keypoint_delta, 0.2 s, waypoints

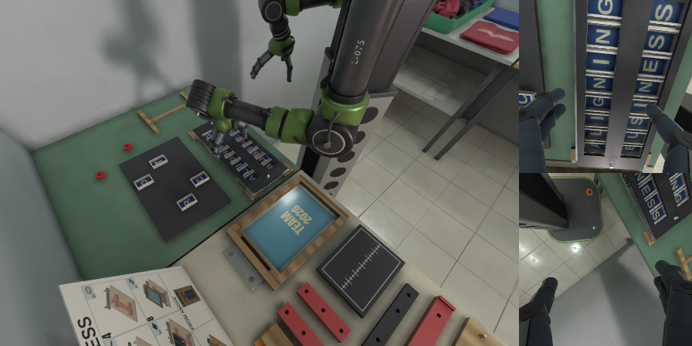R 66 522 838, -21 98 -4, -96 -22 -18, 126, tips 0 -75 146, 12 74 147, -12 74 147. L -80 623 573, 1 100 -1, 75 0 66, 108, tips 0 63 145, 12 -62 147, -12 -62 147. Base. Camera 1534, 3 81 59, 100 -4 0

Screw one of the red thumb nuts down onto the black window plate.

R500500500t500500500i500500500m500500500 L500497499503500504496500498t500500500i500500500m500500500 B500500500
